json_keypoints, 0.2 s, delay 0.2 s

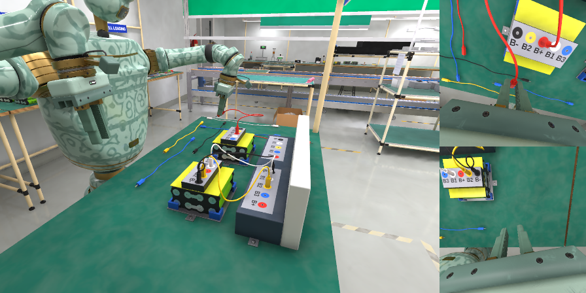R 370 -347 249, 15 3 -99, 19 -98 0, 21. L 453 199 168, -20 -1 -98, 7 -100 0, 13. Base. Camera 752 -695 431, -29 86 -41, 95 32 1
{"right": {"points": [352.0, -350.8, 368.0, 366.2, -327.6, 249.4, 374.0, -367.3, 249.4]}, "left": {"points": [477.4, 199.8, 285.5, 454.6, 182.4, 167.9, 452.3, 214.9, 168.0]}, "base": [0.0, 0.0, 0.000]}

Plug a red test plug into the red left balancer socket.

{"right": {"points": [352.2, -351.0, 367.8, 366.4, -327.7, 249.2, 374.2, -367.4, 249.3]}, "left": {"points": [491.9, 141.0, 301.4, 503.6, 133.6, 181.8, 499.7, 153.3, 181.9]}}
